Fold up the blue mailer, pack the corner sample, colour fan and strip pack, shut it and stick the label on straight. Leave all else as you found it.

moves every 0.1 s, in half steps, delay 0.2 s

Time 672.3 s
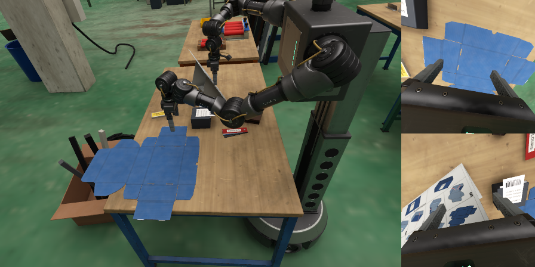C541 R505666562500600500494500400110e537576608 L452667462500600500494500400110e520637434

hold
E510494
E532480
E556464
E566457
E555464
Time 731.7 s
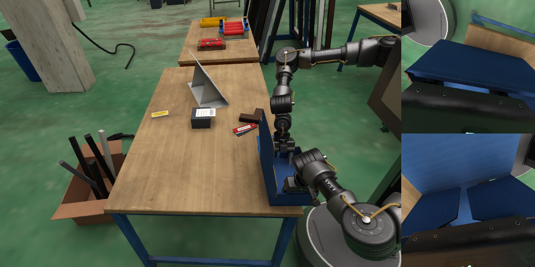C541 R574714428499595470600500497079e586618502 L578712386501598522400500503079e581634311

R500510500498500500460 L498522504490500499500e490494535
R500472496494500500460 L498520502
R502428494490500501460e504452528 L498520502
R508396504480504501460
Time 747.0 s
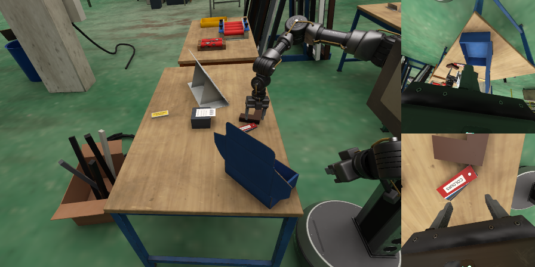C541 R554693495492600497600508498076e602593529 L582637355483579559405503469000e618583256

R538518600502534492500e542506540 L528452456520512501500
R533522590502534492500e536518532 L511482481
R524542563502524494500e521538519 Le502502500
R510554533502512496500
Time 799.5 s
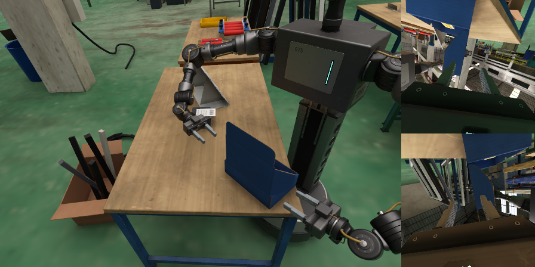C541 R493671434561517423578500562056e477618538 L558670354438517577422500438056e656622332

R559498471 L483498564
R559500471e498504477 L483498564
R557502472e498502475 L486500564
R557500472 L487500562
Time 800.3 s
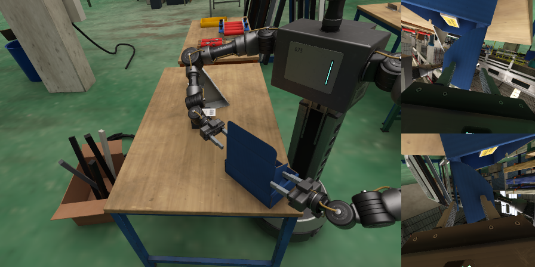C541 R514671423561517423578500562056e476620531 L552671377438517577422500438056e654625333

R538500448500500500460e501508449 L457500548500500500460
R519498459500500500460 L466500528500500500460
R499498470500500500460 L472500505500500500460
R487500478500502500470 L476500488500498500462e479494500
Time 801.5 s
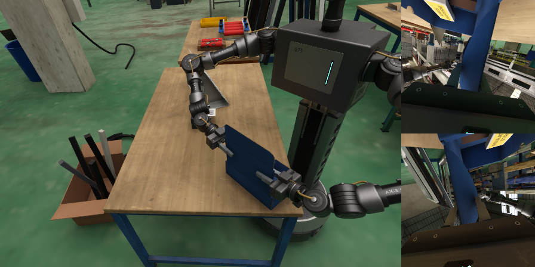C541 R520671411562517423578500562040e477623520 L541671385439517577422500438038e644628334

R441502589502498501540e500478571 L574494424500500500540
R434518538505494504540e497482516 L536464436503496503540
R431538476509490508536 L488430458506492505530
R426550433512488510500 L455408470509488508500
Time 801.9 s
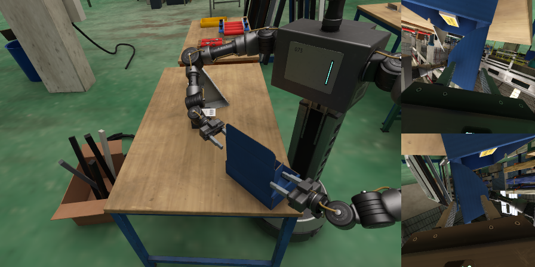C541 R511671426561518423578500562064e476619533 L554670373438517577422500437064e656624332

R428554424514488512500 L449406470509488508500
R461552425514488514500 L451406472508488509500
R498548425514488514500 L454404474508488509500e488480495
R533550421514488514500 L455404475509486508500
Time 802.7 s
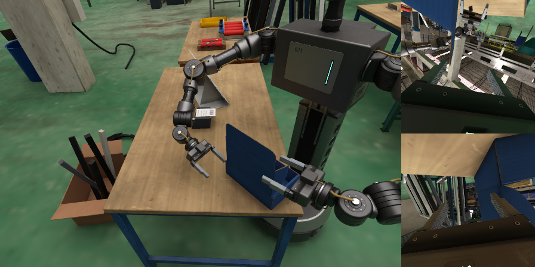C541 R500690403568539439567500574100e480623498 L540636361426503567433500426094e656617331

R567528420508494509500 L442486574
R570524417506494508500 L461500553
R566520422505494507500
R548514446503496505500
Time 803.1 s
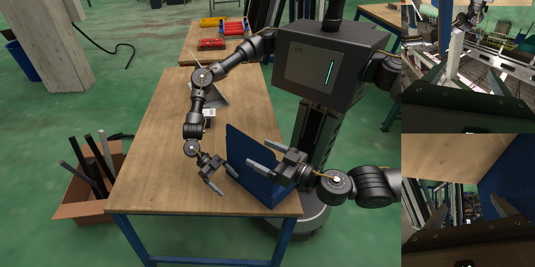C541 R514697386569549446562500579100e489625478 L528628372425502566434500425094e646617331

R521504478
hold
hold
hold
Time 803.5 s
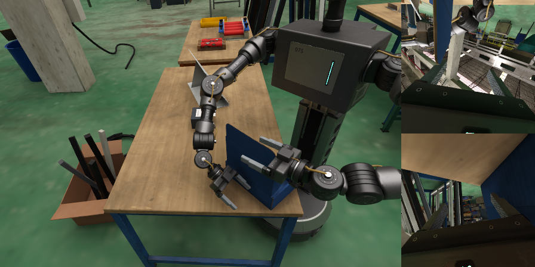C541 R523700375568553450559500581100e498628466 L527628373425502566434500425094e645618331

hold
hold
R501500498 L501500498
L500500500
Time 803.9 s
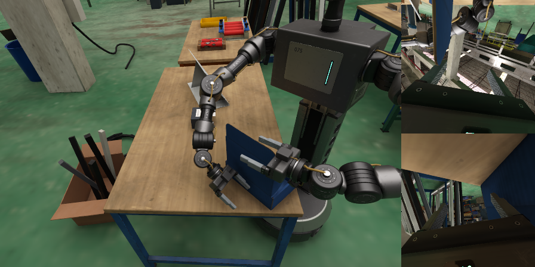C541 R522700376568553450559500580100e498627467 L526628374425502566434500425094e644618331

hold
hold
hold
R507500501 L507510498
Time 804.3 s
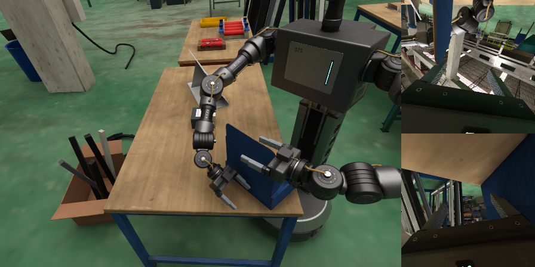C541 R523700375568553450559500580100e498627466 L526628374425502566434500425094e645618331

R513500503 L513520498
R517498504 L520522504500498500500
R519498503500498500500 L525514511
L529508519e525496498
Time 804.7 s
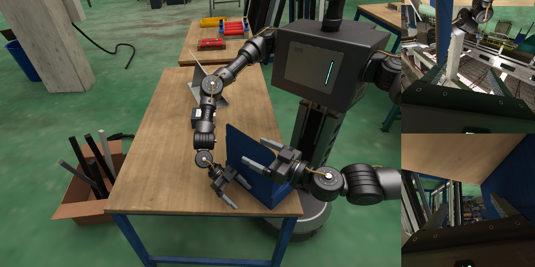C541 R524700376568553450560500580100e498627467 L528630373425502566434500425094e646618331

L532510521
L533514523
L535516524
L538522527
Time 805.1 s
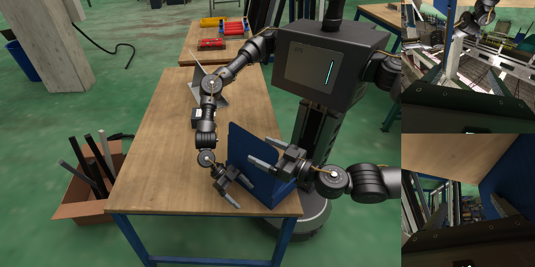C541 R526700376568553450559500581100e497627467 L533631377424501565435500424094e650619331

L539530528
L538540527
L535552527
L532562524489504504500
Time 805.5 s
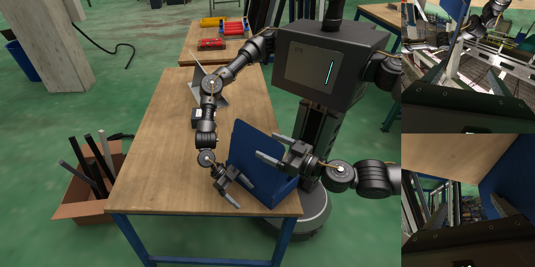C541 R526700376568553450559500581100e498627467 L540632382424500565435501424094e656620331

L528564523481506513500
L523560519479508516500
L520562520478510513496
L522560524486510498500e494502500
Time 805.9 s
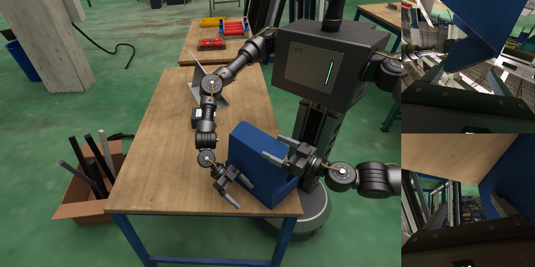C541 R526700376569553450559500581100e497627467 L546641388426500567433496426094e661624333

L526556528493508484492
L531552529499506476500
L529554527501504474500
L526556525503502474500
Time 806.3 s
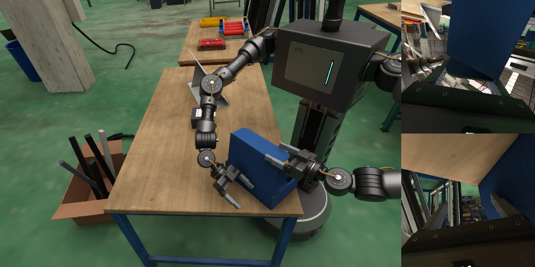C541 R526700376568553450559500581100e497627467 L551652393430505571428490431084e660625333

L523558519504500477496
L521560518501500483500
L518560515496500492500
L517562514489500501500
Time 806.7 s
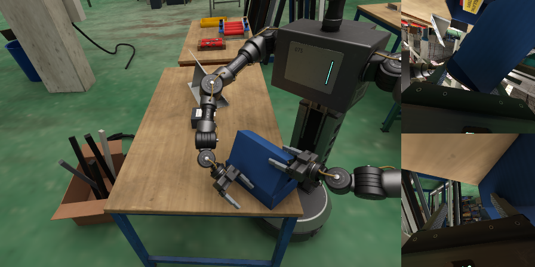C541 R526700376568553450559500581100e498627467 L556662397433514573427503432080e661627334

L514560512482500509500e498516506
L512554510481500513500
L511546509481500516500
L511542509483500517500
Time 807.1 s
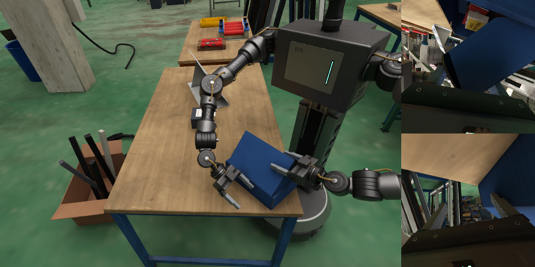C541 R526700376568553450559500581100e498627467 L560674401433519572427500432081e662631335

L508538506486498517500
L506538505487498515500
L505536504487498512500
L503528503491500508500
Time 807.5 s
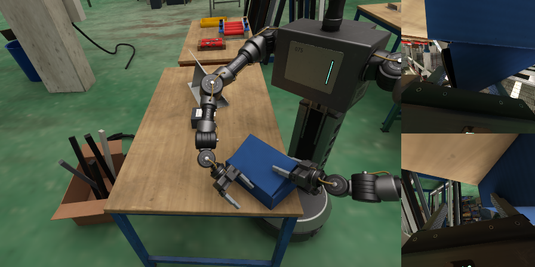C541 R526700376568553450559500581100e498627467 L563682403431519570427484433081e663635337

L502524501496500499496
L502522501498500493508
hold
L502522501499500492490
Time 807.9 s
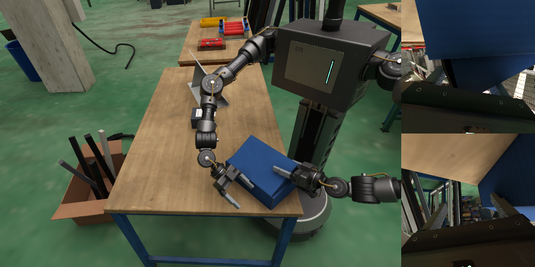C541 R526700376568553450559500581100e498627467 L563684404429516569430474434083e664637338

L502520501499500492509
hold
hold
hold
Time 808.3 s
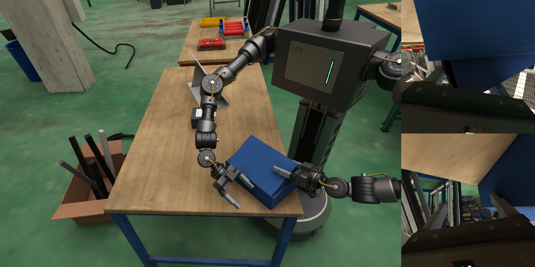C541 R526700376568553450559500581100e498627467 L563684404429515569430472434079e664637338

L498502499
hold
hold
hold
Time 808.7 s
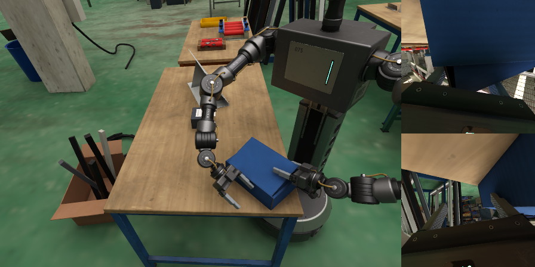C541 R526700376568553450559500581100e498627467 L564686404430518569429475434081e663638338

hold
hold
R499502502
hold
hold
R500500500
hold
L500500500500500500500
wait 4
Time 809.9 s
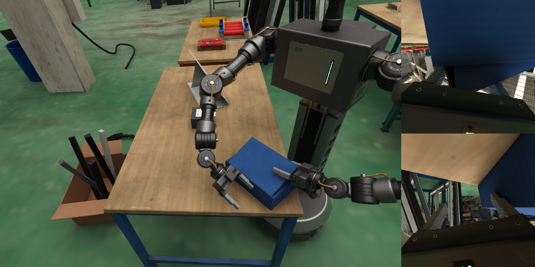C541 R526700376568553450559500581100e498627467 L564686404430518569429475434081e663638338

hold
hold
hold
L500500500500500500527
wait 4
R490492502 L502504504504500493500
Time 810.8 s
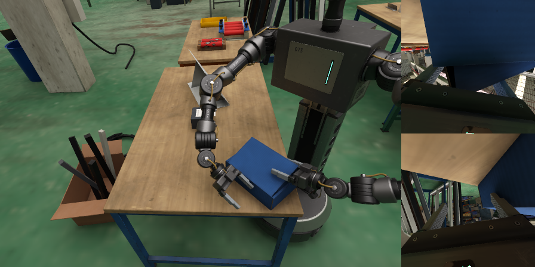C541 R526700376568553450559500581100e498627467 L564686404430518569429475434108e663638338

R473480504500500500460 L506512508510500485500
R475454505505500507460 L509522511510500485500
R494428508513498519460 L508534509506500492500
R515404513519496527460 L508538506
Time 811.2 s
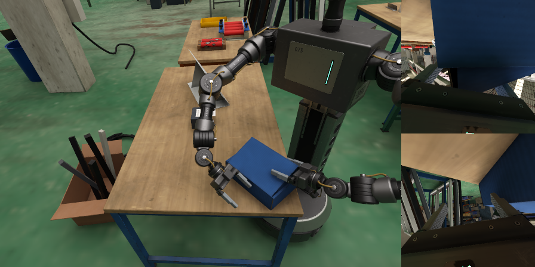C541 R524698376568553450559500581100e497626467 L564687405431519569428480433108e663638338

R529400522521496531460 L505530504501500498460
R525424523516496524460 L503504503500500497460
R513462516510498513460 L502470501
R503492505503498503460 L483440504493500505500
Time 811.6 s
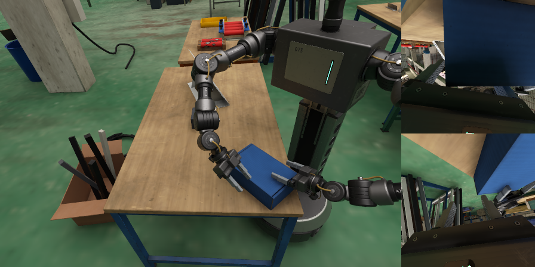C541 R526680379558570459557501582052e492604468 L565693406431519570428484433099e663641339

R500500500501500498469 L459424515484500513500
L441420523476500519500e458474485
L431420529475500521500
L426432535475500521462
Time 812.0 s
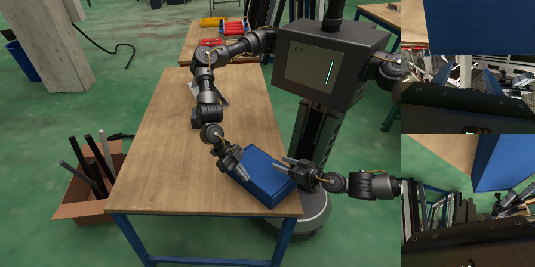C541 R527677381556573461557500582000e492597468 L561682407430521568429476434069e662637338

L419448544475502521500
L412464552474500522500
L411476556476500522500
L433486543483500517500e423512516
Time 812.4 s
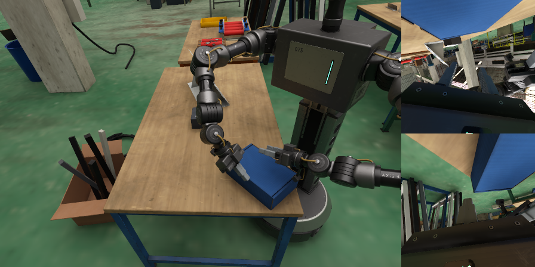C541 R527677381556573461557500582000e492597468 L545669415427522565433455441045e649635336

L466494521e458504509
hold
hold
hold
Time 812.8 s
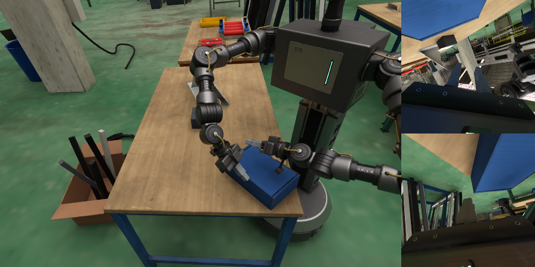C541 R527677381556573461557500582000e492597468 L534667422425521563438443446031e634637339

L500500500
L499500502
L497500503
R500500500 L497500503
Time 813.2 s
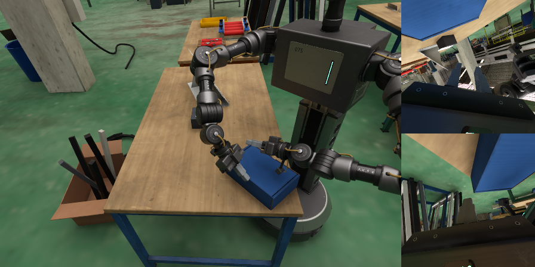C541 R527677381556573461557500582000e492597468 L534667422425521563438443446031e634638339

hold
hold
hold
B497500491
R500498500 B490500475
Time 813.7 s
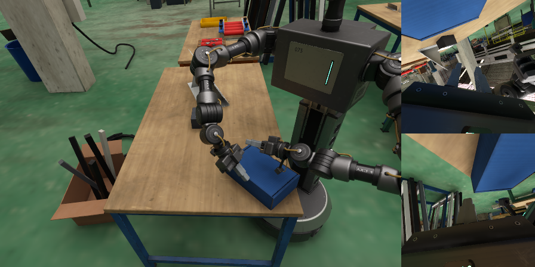C541 R527677381556573461557500582000e492597468 L534667422425521563438443446031e634638339

R497498503 L499498504 B483501457
B477501444
R498496509 B474501436
B474501436
